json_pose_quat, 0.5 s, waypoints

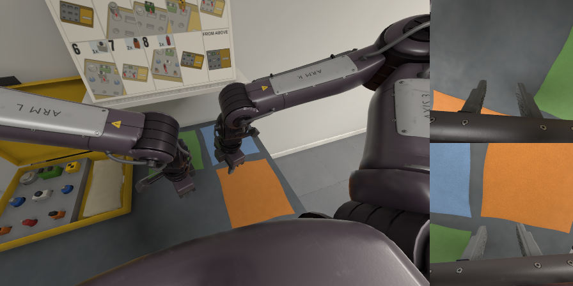R 372 -133 122, 0 0 -100, -96 -27 0, 46. L 327 30 122, 0 1 -100, 96 27 0, 46. Base. Head -15 52. Camera 129 -23 597, 59 -16 -79, -26 -97 0
{"right": {"position": [0.372, -0.133, 0.122], "rotation": [0.001, -0.796, 0.606, 0.002], "gripper": 0.046}, "left": {"position": [0.327, 0.030, 0.122], "rotation": [0.003, -0.605, -0.797, -0.001], "gripper": 0.046}, "base": [0.000, 0.000, 0.000], "head": [-0.263, 0.906]}

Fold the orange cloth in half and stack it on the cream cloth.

{"right": {"rotation": [0.001, -0.796, 0.606, 0.001]}, "left": {"position": [0.327, 0.031, 0.122], "rotation": [0.003, -0.604, -0.797, 0.000]}, "base": [-0.028, -0.083, -0.218], "head": [-0.261, 0.907]}
